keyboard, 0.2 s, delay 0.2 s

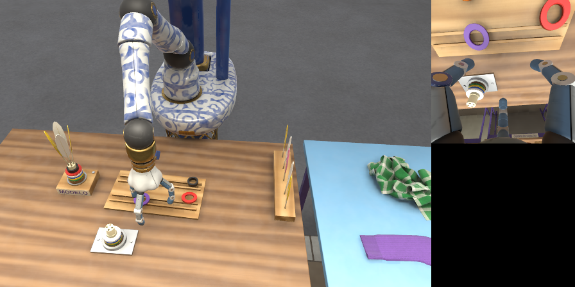R -187 800 584, -2 99 -11, 75 -5 -66, 106, tips 0 -63 147, 52 30 147, -51 30 147. Base. Camera 885, 0 69 72, 100 -1 0

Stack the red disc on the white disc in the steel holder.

> d35 f11 w26 k2 j1 x29 thumb 0 5 0 index -6 -4 -1 middle 6 -3 -4
